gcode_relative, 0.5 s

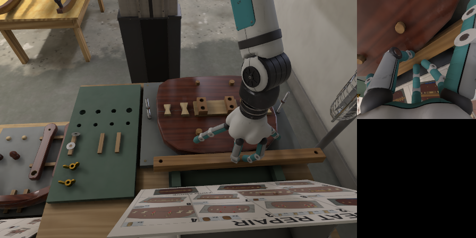R 672 256 909, 14 0 -99, 99 -1 14, 24, tips 0 -20 146, 113 -36 129, 11 16 147, -12 16 147, -113 -37 129. Base. Camera 958 70 1435, -61 4 -79, 6 100 1

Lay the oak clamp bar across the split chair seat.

G91 G1 X2.5 Y-0.1 Z-1.4 A0.0 B0.0 C0.2 S24.8
M100 (middle) 1.0 0.5 0.3
